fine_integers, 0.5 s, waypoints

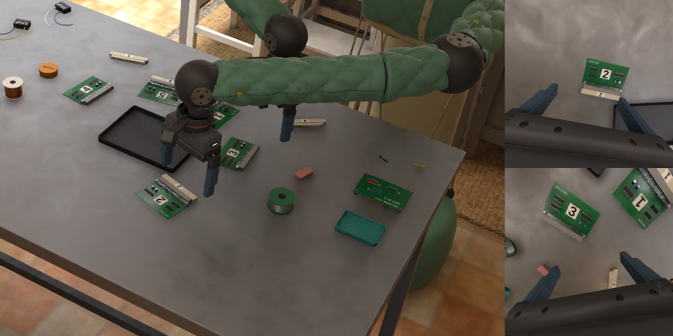R 740 -49 68, -1 0 -100, -58 -82 0, 110. L 1007 -83 71, 8 -1 -100, -18 -98 -1, 110. Camera 2033 610 1153, -67 -36 -65, -54 83 10
73963,-4910,6836,-29938,9508,86,10978,100698,-8335,7116,31253,-2878,1213,10977

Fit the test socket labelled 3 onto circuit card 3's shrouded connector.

80946,-7689,6135,-25142,18788,-15,10978,100740,-8208,7161,31241,-2893,1191,11000
